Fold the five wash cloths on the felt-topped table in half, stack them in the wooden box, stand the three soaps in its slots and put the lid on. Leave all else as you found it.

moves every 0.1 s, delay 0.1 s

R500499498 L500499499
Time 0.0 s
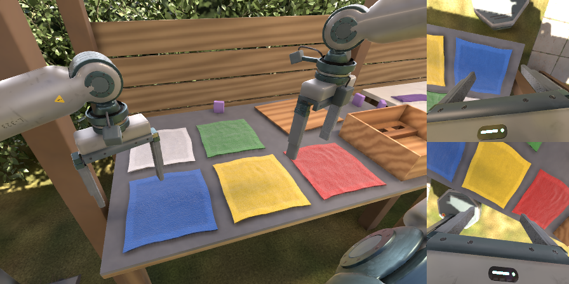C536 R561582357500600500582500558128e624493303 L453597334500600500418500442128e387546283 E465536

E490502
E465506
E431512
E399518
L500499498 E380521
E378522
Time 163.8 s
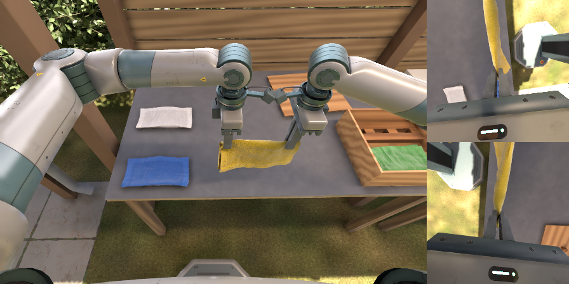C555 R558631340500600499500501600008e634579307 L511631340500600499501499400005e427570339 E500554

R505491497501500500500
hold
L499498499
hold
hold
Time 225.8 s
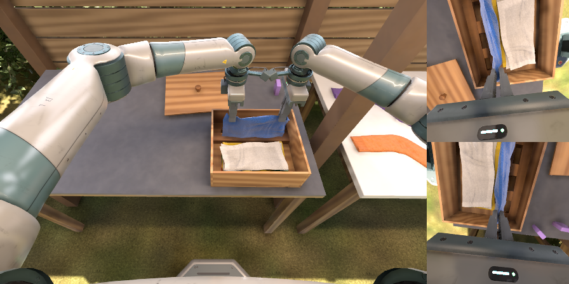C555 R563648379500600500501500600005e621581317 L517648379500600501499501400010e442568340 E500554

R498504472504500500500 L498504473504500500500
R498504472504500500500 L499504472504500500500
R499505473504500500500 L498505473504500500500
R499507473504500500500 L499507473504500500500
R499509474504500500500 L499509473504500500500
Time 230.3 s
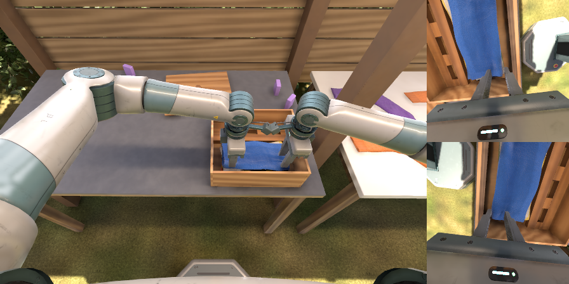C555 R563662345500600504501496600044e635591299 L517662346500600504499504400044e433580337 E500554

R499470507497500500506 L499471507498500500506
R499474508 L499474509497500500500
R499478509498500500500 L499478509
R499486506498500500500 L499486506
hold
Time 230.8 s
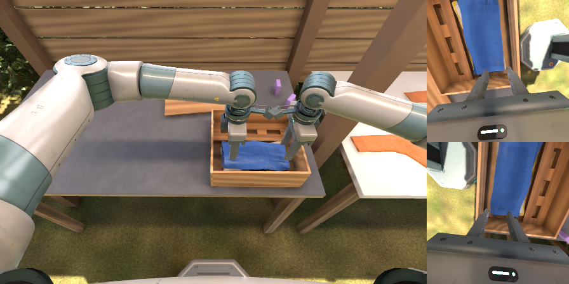C555 R563652348500600501501499600050e635586303 L516652349500600500499500400050e433573339 E500554

R499496500
L499498500
hold
hold
R502498496 L497499502500497500500
R505497494500501500500 L495499505500493500500
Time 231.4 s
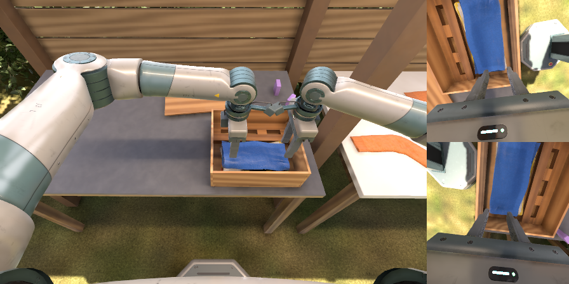C555 R563651349500600500501500600050e634585304 L517651349500600500499500400050e433572339 E500554

R508496490500502500500 L494499509500489500500
R509496489500503500500 L493499510500486500500
R510495487500503500500 L492499512500485500500
R512495486500504499500 L491499514500483500500
R513494485500504499500 L491499515500482499500
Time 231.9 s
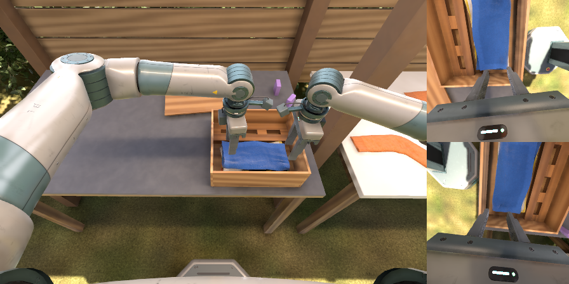C555 R566650346500600500504500600050e637584301 L515651353500600500513500401050e431573339 E500554

R514494484500504499500 L491499516500481499500
R515494483500504500500 L490499517501479500500
R515494482500504500500 L489499519501478500500
R516493481500504500500 L488500519501477500500
R517493481500505500500 L488500520500476500500
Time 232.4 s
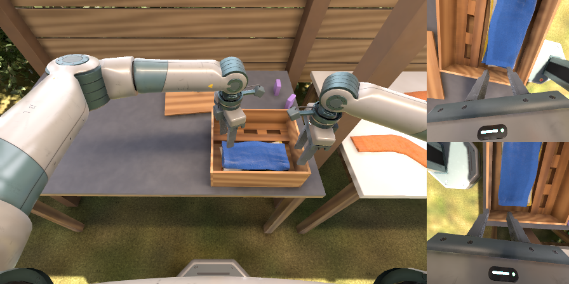C555 R572648340500600500509500600050e643582295 L511651360500600500539500408050e429573339 E500554

R517492480500505500500 L488499520500476500500
R518493480500505500500 L488499521500476500500
R518493480500505500500 L488499521500476500500
R518493480500505500500 L488499521501475500500
R518492480500505500500 L488499521501475500500
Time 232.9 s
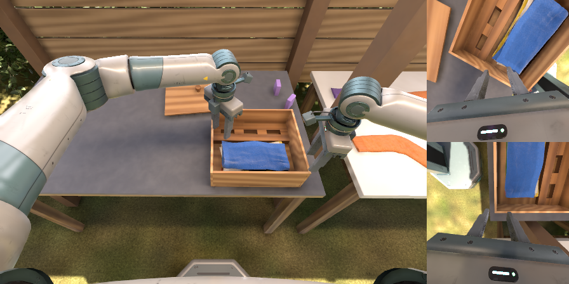C555 R579646332500600500516500599050e650578286 L507651368500600500567500426050e428574338 E500554

R518492480500505500500 L488498521501475500500
R517493480500504500500 L488499521500476500500
R517493481500504500500 L488499520500477500500
R516494482500504500500 L489499519500478500500
R515494483500504500500 L490499518501479500500
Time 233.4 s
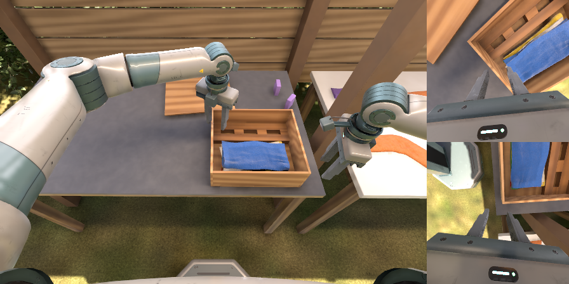C555 R586643325500600501522499598050e656574277 L502651377500600500588500452050e427574338 E500554

R514494484500504499500 L490499517501480500500
R513494484499504499500 L491499516501481500500
R512494485499504499500 L491499514501483500500
R511495487500503500500 L492499513500484500500
R510495488500503500500 L493499511500486500500
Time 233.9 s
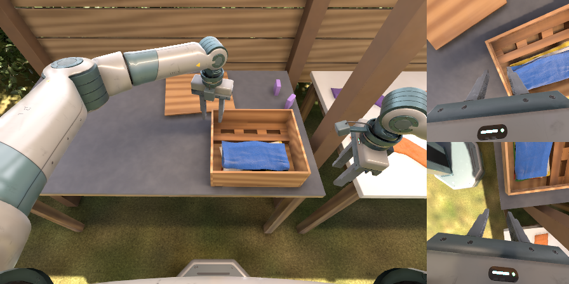C555 R592641319501600500528500596050e660569269 L499651384500600500598500478050e427574338 E500554

R508496490 L494499510500488500500
R505497492 L495499506501492500500
hold
L498499501
hold
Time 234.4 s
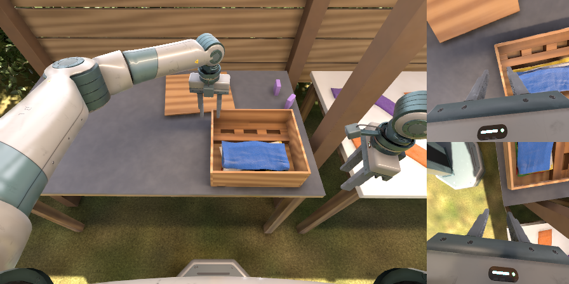C555 R595640316500600500530500595050e662566264 L497651388500600500600500493050e428574338 E500554

hold
L499498499500500500500
B502501498
B507503492
L499499499 B515505483
R499499501 B524508474
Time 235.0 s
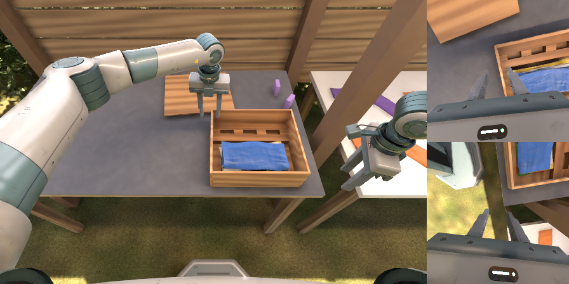C555 R595640316500600500530500595050e662566264 L497651389500600501600500493050e428574339 E500554

B532510466
B539513458
B545514451
B549515445
B553516442
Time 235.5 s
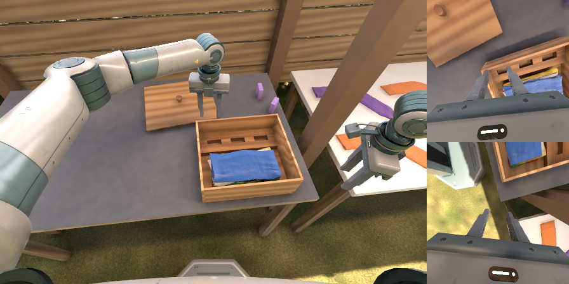C555 R596640316501600500530500595050e662567264 L497651389500600500600500493050e428575339 E500554

B556517439
B557517437
B557517437
B556517438
B554516441
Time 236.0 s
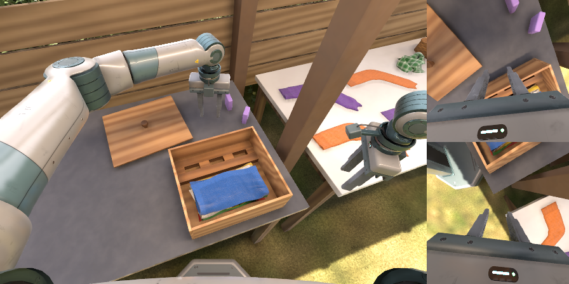C555 R596640316501600500530500595050e662566263 L497651388500600500600500493050e428574338 E500554

B550515445
B545514451
B539513457
B532510464
B524508472
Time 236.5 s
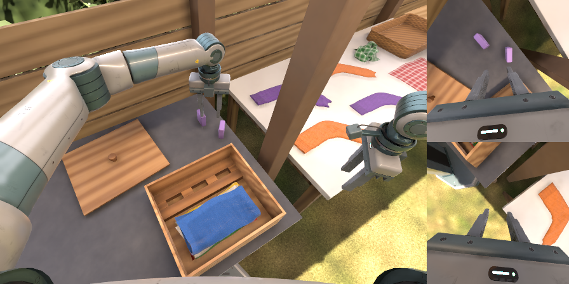C555 R596640315500600500530500595050e662566262 L497651388500600500600500493050e428574338 E500554

B516506482
B508503491
hold
hold
hold
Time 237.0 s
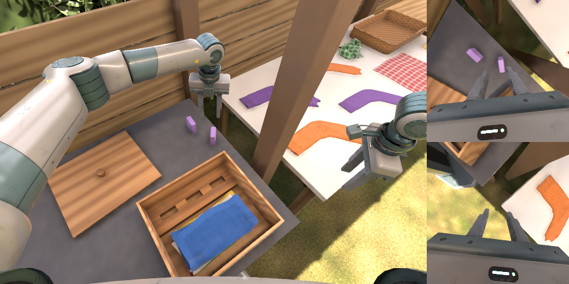C555 R596640315500600500530500595050e662566262 L497651388500600500600500493050e428574338 E500554

hold
hold
L501508498
L503516495500500500497
L505526493
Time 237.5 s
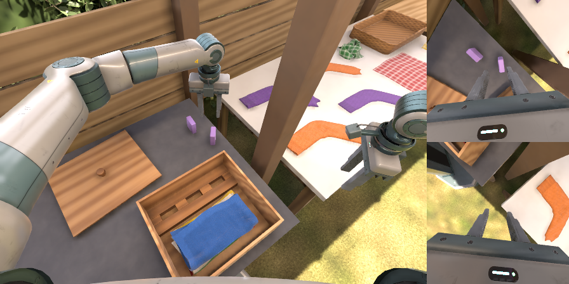C555 R596640316500600500530500595050e662566263 L497651388500600500600500493050e428575338 E500554

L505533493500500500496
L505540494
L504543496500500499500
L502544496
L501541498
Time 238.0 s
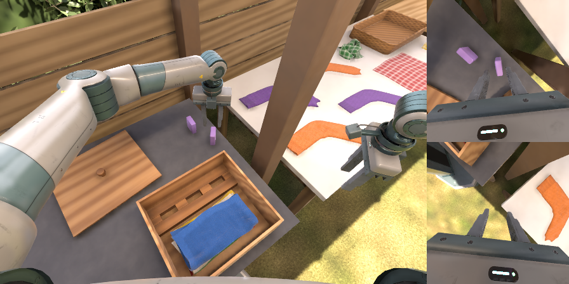C555 R596640316501600500530500595050e662566264 L499665386500600500600500493046e431582337 E500554

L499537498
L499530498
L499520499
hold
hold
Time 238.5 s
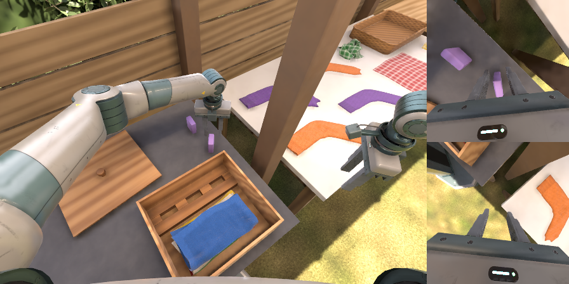C555 R596640316501600500530500595050e662566264 L499679386500600500600500493046e435590334 E500554

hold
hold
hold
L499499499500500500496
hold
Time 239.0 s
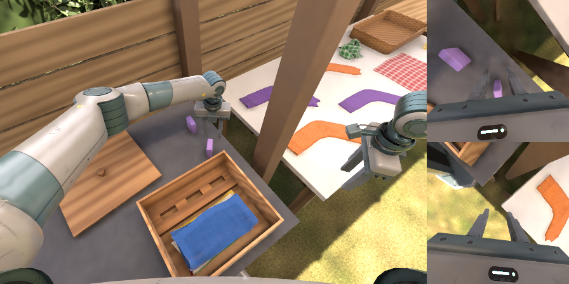C555 R596640316500600500530500595050e662566264 L500680386500600500600500493046e435590334 E500554

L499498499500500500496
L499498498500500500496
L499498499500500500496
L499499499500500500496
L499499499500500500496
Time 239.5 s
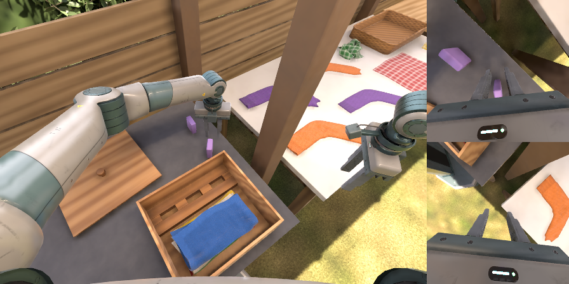C555 R596640316500600500530500595050e662566264 L499680386500600500600500493034e435590334 E500554

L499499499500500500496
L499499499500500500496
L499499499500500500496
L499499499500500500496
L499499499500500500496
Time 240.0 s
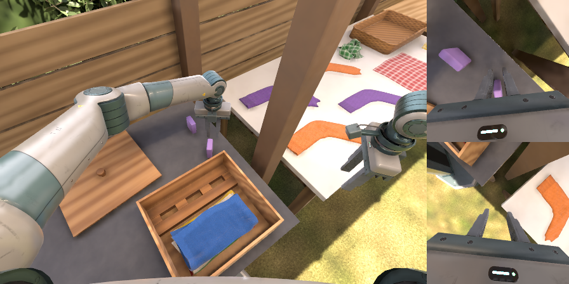C555 R596640316500600500530500595050e662566264 L500680386500600500600500493025e436590334 E500554

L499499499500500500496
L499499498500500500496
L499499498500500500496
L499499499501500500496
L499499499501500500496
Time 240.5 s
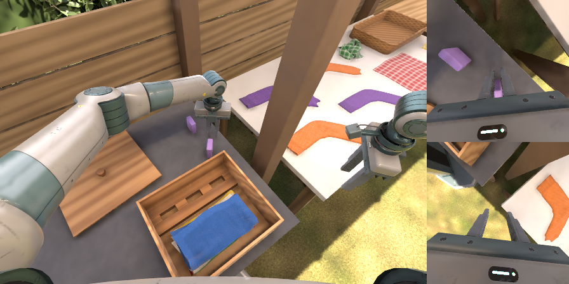C555 R596640316500600500530500595050e662566264 L500680386500600499600500493014e436590334 E500554

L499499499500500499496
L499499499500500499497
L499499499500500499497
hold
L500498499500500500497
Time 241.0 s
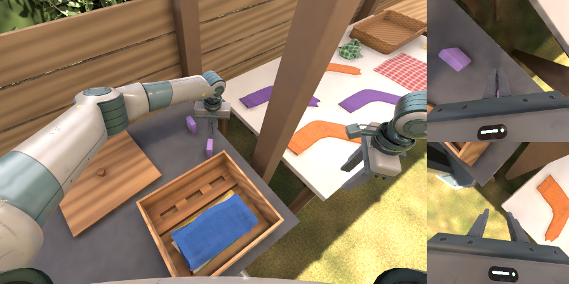C555 R596640316500600500530500595050e662566264 L499680386500600500600500493004e435590334 E500554

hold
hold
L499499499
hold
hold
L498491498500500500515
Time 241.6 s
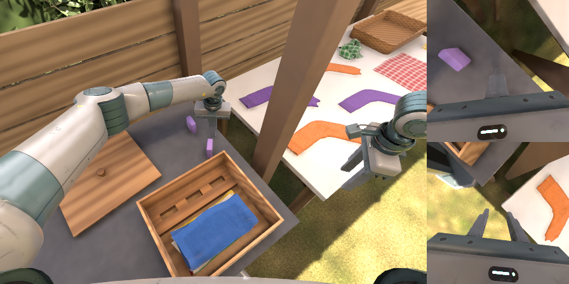C555 R596640316500600500530500595050e662566264 L500680386500600500600500493000e435590334 E500554

L498482497500500500536
L498475495
L498474492501500500505
L497478486
L495482481500500500505
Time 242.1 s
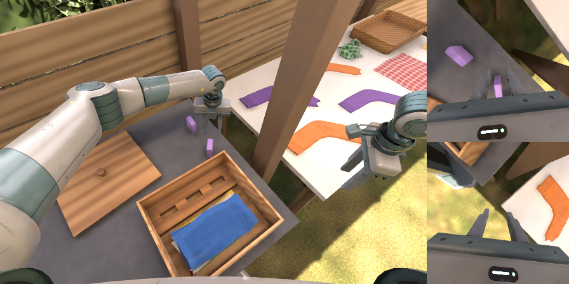C555 R596640316500600500530500595050e662566264 L499673385500600500600500493041e432587335 E500554

L493487473
L492490467499500500504
L492493465
L493496467
L495498476
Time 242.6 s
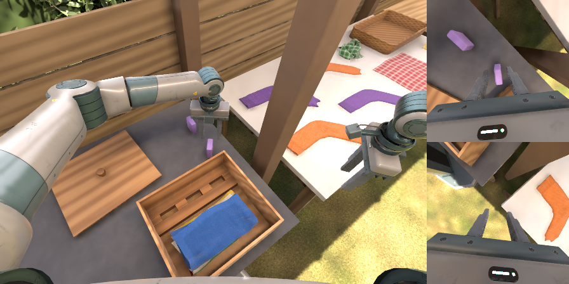C555 R596640316500600500530500595050e662566264 L497669374500600500600500493050e424585335 E500554

hold
hold
hold
hold
hold
L499505499500500500496
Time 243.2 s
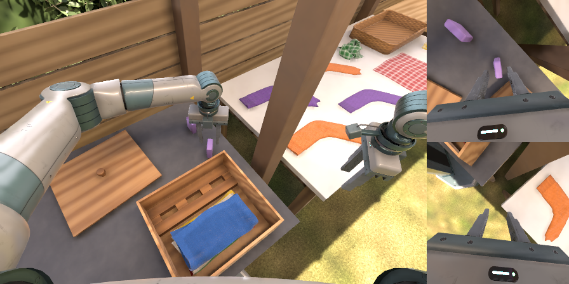C555 R596640316500600500530500595050e662566264 L496669370500600500600500493050e420586334 E500554

L499512499
L499520499500500500497
L499524499501500500496
L499524499
L499522498
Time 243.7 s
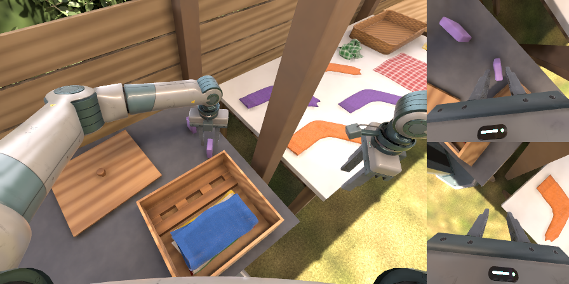C555 R596640316501600500530500595050e662566264 L496674370500600500600500493042e421589333 E500554

L499514499
L499507499
hold
hold
hold
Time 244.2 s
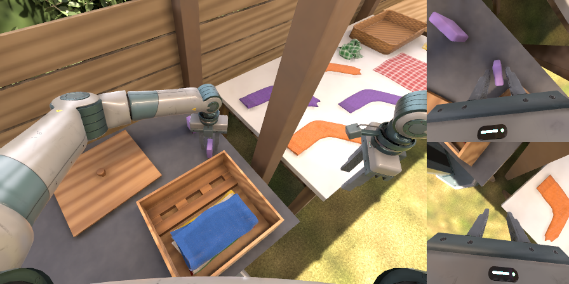C555 R596640316500600500530500595050e662566264 L496680370500600500600500493042e422592332 E500554

L499499499500500500496
hold
L499499499500500500496
hold
L499499499500500500496
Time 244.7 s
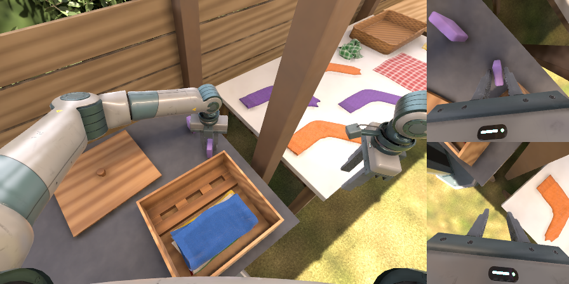C555 R596640316500600500530500595050e662566264 L496680370500600500600500493034e422592332 E500554

hold
L499499499500500500496
hold
L499499499500500500496
hold
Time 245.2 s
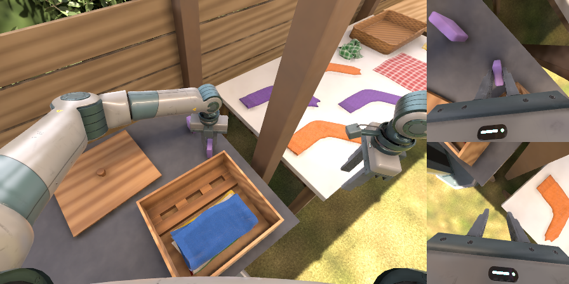C555 R596640316500600500530500595050e662566264 L496680370500600500600500493022e422592332 E500554

L499499499500500500496
hold
L499499499500500500496
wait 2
L499491499500501500500
L499482499500502500500
L500473499
L499468499500503500500
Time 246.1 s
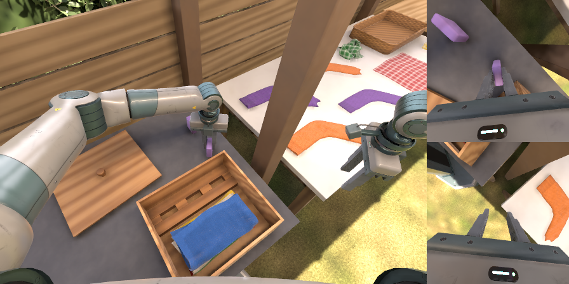C555 R596640316500600500530500595050e662566264 L496677370500600500600500492022e422591332 E500554

L499464499500504500500
L499461499500505500500
L500457497500509500500
L500453494500513500500
L500453490500516500500
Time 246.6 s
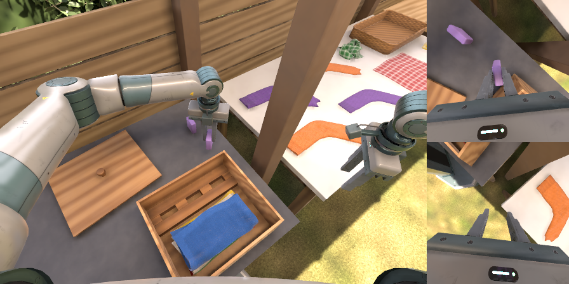C555 R596640316500600500530500595050e662566264 L496663369500600500599500485022e420584334 E500554

L501456486500518500500
L502464481499519500500
L503472476499521500500
L504480470499521500500
L506485465500521500500
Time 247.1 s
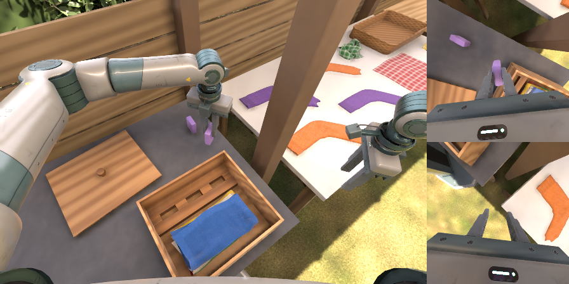C555 R596640316500600500530500595050e662566264 L497648363500600500592500460022e417575337 E500554

L507489462500521500500
L507493459500522500500
L507498457499522500500
L508503455499521500500
L508507457499520500500
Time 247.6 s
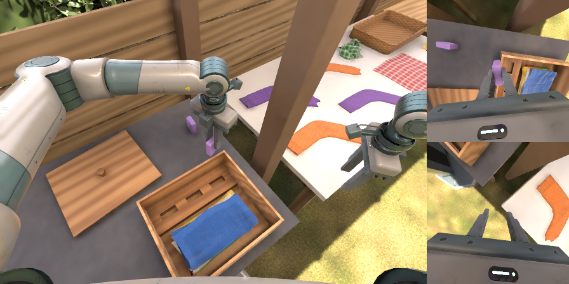C555 R596640316500600500530500595050e662566264 L501645348500600501576501435022e416573337 E500554

L507511460500519500500e507506500
L506520467500516500500
L504528473500512500500
L502536483499508500500
L501538490
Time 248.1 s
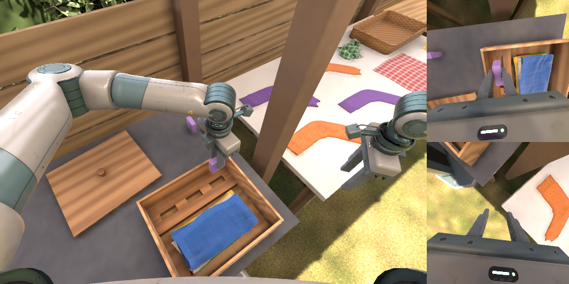C555 R596640316500600500530500595050e662566264 L503652335500600501559501419022e419577337 E500554

L499537496
L499534498
L499531498
L499527498
L499518499
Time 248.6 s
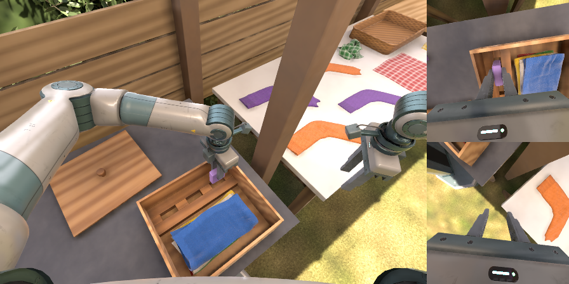C555 R596640316501600500530500595050e662566264 L504667333500600500557500418022e420586334 E500554

hold
hold
L499500499
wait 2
L499500499
L499502499
